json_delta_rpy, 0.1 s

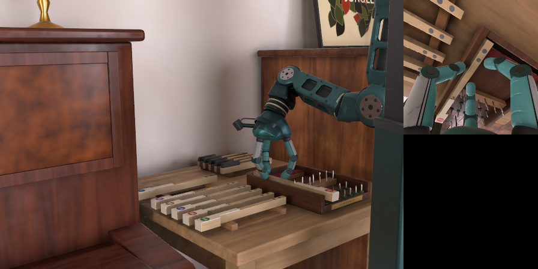R 300 216 63, 4 1 -100, 53 -85 2, 43, tips 0 -20 152, 30 17 153, -30 17 153. Base. Camera -845 481 371, 98 -7 -17, -8 -100 -2

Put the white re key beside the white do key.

{"arm": {"position": {"x": -0.8, "y": 0.5, "z": 6.9}, "rotation": {"roll": 0.1, "pitch": -1.1, "yaw": 2.0}}}
